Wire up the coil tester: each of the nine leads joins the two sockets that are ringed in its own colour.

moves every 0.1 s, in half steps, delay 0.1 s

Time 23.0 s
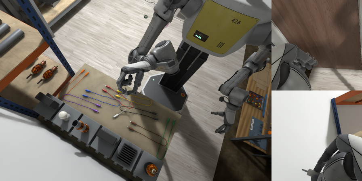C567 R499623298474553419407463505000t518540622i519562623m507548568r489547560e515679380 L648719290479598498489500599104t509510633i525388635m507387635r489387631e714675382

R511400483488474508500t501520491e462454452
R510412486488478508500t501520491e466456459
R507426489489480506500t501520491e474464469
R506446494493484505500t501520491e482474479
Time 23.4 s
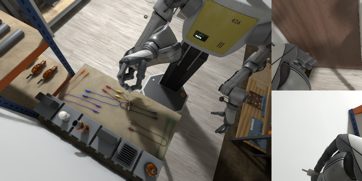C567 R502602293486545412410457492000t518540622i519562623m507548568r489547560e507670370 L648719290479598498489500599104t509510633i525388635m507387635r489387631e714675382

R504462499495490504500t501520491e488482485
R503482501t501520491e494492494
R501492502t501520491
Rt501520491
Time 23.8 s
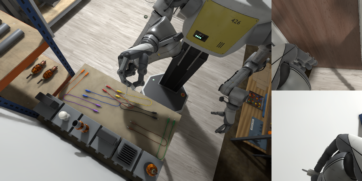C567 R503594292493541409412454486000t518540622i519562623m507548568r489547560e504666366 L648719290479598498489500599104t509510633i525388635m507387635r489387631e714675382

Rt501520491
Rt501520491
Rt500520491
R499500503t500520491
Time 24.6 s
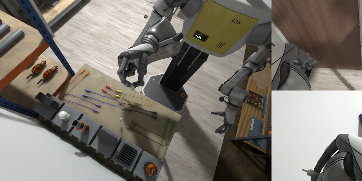C567 R503594292492541409412454487000t518540622i519562623m507548568r489547560e504666366 L648719290479598498489500599104t509510633i525388635m507387635r489387631e714675382

Rt500520491
Rt500520491
Rt500520491
Rt500520491
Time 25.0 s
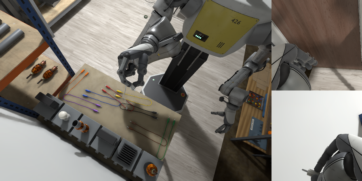C567 R503594292492541409412454487000t518540622i519562623m507548568r489547560e504666367 L648719290479598498489500599104t509510633i525388635m507387635r489387631e714675382

Rt500520491
Rt500520491
Rt500520491
Rt500520491
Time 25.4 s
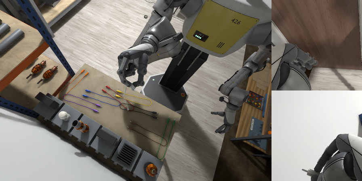C567 R503594292492541409412454487000t518540622i519562623m507548568r489547560e504666367 L648719290479598498489500599104t509510633i525388635m507387635r489387631e714675382

Rt500520491
Rt500520491
Rt500520491
Rt500520491
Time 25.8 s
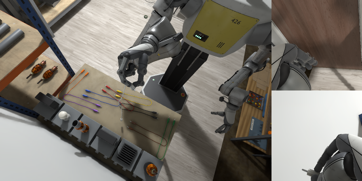C567 R503594292492541409412454487000t518540622i519562623m507548568r489547560e504666367 L648719290479598498489500599104t509510633i525388635m507387635r489387631e714675382

Rt500520491
Rt500520491
Rt500520491
Rt500520491
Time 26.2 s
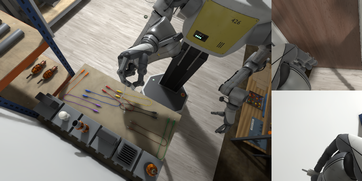C567 R503594292492541409412454487000t518540622i519562623m507548568r489547560e504666367 L648719290479598498489500599104t509510633i525388635m507387635r489387631e714675382

Rt500520491
Rt500520491
Rt500520491
Rt500520491
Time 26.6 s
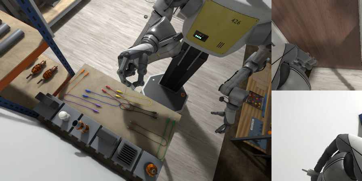C567 R503594292492541409412454487000t518540622i519562623m507548568r489547560e504666367 L648719290479598498489500599104t509510633i525388635m507387635r489387631e714675382

Rt500520491
Rt500520491
Rt499520491
Rt499520491
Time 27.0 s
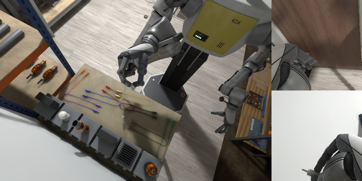C567 R503594292492541409412454487000t518540622i519562623m507548568r489547560e504666367 L648719290479598498489500599104t509510633i525388635m507387635r489387631e714675382

Rt499520491
Rt499520491
Rt499520491
Rt499520491
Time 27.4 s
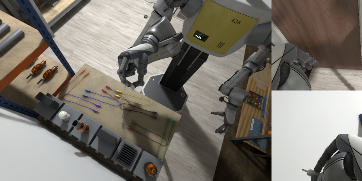C567 R503594292492541409412454487000t518540622i519562623m507548568r489547560e504666367 L648719290479598498489500599104t509510633i525388635m507387635r489387631e714675382

Rt499520491
Rt499520491
Rt499520491
Rt499520491
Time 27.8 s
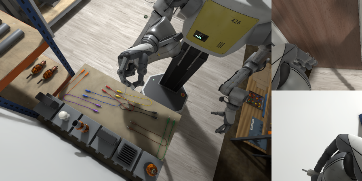C567 R503594292492541409412454487000t518540622i519562623m507548568r489547560e504666367 L648719290479598498489500599104t509510633i525388635m507387635r489387631e714675382

Rt499520491
Rt499520491
Rt499520491
Rt499520491
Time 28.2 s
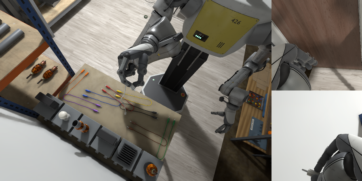C567 R503594292492541409412454487000t518540622i519562623m507548568r489547560e504666367 L648719290479598498489500599104t509510633i525388635m507387635r489387631e714675382

Rt499520491
Rt499520491
Rt499520491
Rt499520491
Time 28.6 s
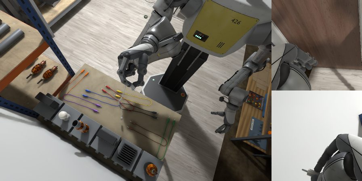C567 R503594292492541409412454487000t518540622i519562623m507548568r489547560e504666367 L648719290479598498489500599104t509510633i525388635m507387635r489387631e714675382

Rt499520491
Rt499520491
Rt499520491
Rt499520491
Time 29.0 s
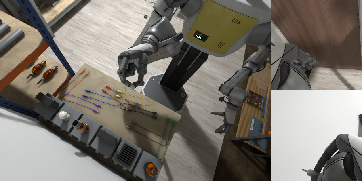C567 R503594292492541409412454487000t518540622i519562623m507548568r489547560e504666367 L648719290479598498489500599104t509510633i525388635m507387635r489387631e714675382

Rt499520491
Rt499520491
Rt499520491
Rt499520491
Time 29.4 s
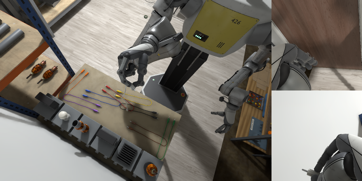C567 R503594292492541409412454487000t518540622i519562623m507548568r489547560e504666367 L648719290479598498489500599104t509510633i525388635m507387635r489387631e714675382

Rt499520491
Rt499520491
Rt498520491
Rt498520491
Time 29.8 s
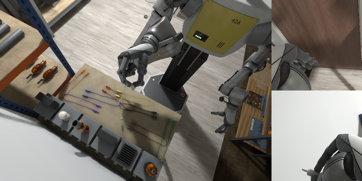C567 R503594292492541409412454487000t518540622i519562623m507548568r489547560e504666367 L648719290479598498489500599104t509510633i525388635m507387635r489387631e714675382

Rt498520491
Rt498520491
Rt498520491
Rt498520491
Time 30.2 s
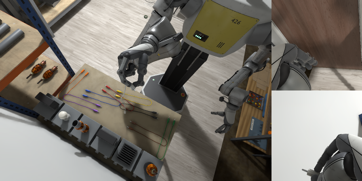C567 R503594292492541409412454487000t518540622i519562623m507548568r489547560e504666367 L648719290479598498489500599104t509510633i525388635m507387635r489387631e714675382

Rt498520491
Rt498520491
Rt498520491
Rt498520491
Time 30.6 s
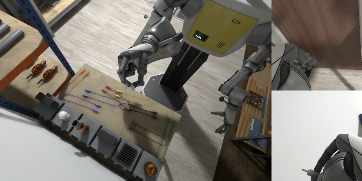C567 R503594292492541409412454487000t518540622i519562623m507548568r489547560e504666367 L648719290479598498489500599104t509510633i525388635m507387635r489387631e714675382

Rt498520491
Rt498520491
Rt498520491
Rt498520491
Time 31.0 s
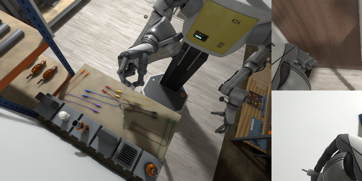C567 R503594292492541409412454487000t518540622i519562623m507548568r489547560e504666367 L648719290479598498489500599104t509510633i525388635m507387635r489387631e714675382

Rt498520491
Rt498520491
Rt498520491
Rt498520491
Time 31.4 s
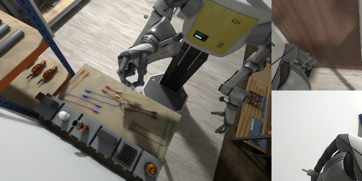C567 R503594292492541409412454487000t518540622i519562623m507548568r489547560e504666367 L648719290479598498489500599104t509510633i525388635m507387635r489387631e714675382

Rt498520491
Rt498520491
Rt498520491
Rt498520491
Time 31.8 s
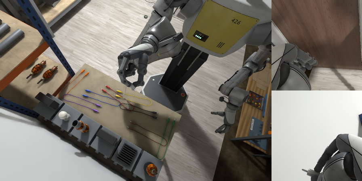C567 R503594292492541409412454487000t518540622i519562623m507548568r489547560e504666367 L648719290479598498489500599104t509510633i525388635m507387635r489387631e714675382

Rt498520491
Rt498520491
Rt498520491
Rt498520491
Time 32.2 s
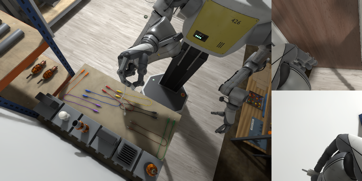C567 R503594292492541409412454487000t518540622i519562623m507548568r489547560e504666367 L648719290479598498489500599104t509510633i525388635m507387635r489387631e714675382

Rt498520491
Rt498520491
Rt497520491
Rt497520491
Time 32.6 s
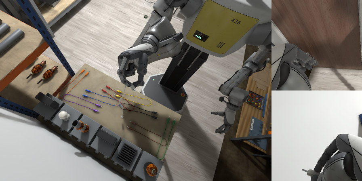C567 R503594292492541409412454487000t518540622i519562623m507548568r489547560e504666367 L648719290479598498489500599104t509510633i525388635m507387635r489387631e714675382

Rt497520491
Rt497520491
Rt497520491
Rt497520491
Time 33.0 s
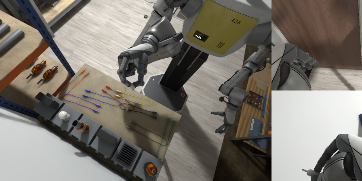C567 R503594292492541409412454487000t518540622i519562623m507548568r489547560e504666367 L648719290479598498489500599104t509510633i525388635m507387635r489387631e714675382

Rt497520491
Rt497520491
Rt497520491
Rt497520491
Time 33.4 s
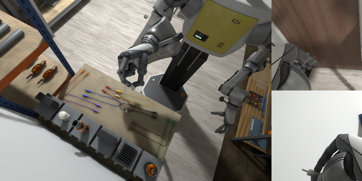C567 R503594292492541409412454487000t518540622i519562623m507548568r489547560e504666367 L648719290479598498489500599104t509510633i525388635m507387635r489387631e714675382

Rt497520491
Rt497520491
Rt497520491
Rt497520491
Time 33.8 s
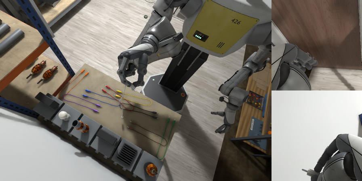C567 R503594292492541409412454487000t518540622i519562623m507548568r489547560e504666367 L648719290479598498489500599104t509510633i525388635m506387635r489387631e714675382

Rt497520491
Rt497520491
Rt497520491
Rt497520491
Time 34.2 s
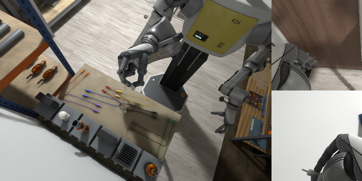C567 R503594292492541409412454487000t518540622i519562623m507548568r489547560e504666367 L648719290479598498489500599104t509510633i525388635m507387635r489387631e714675382

Rt497520491
Rt497520491
Rt497520491
Rt497520491
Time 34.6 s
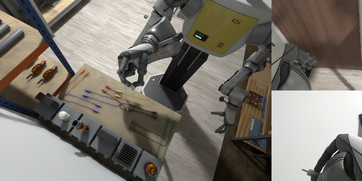C567 R503594292492541409412454487000t518540622i519562623m507548568r489547560e504666367 L648719290479598498489500599104t509510633i525388635m507387635r489387631e714675382

Rt497520491
Rt497520491
Rt497520491
Rt497520491
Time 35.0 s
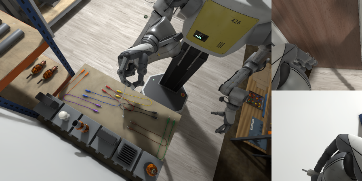C567 R503594292492541409412454487000t518540622i519562623m507548568r489547560e504666367 L648719290479598498489500599104t509510633i525388635m507387635r489387631e714675382

Rt497520491
Rt497520491
Rt496520491
Rt496520491
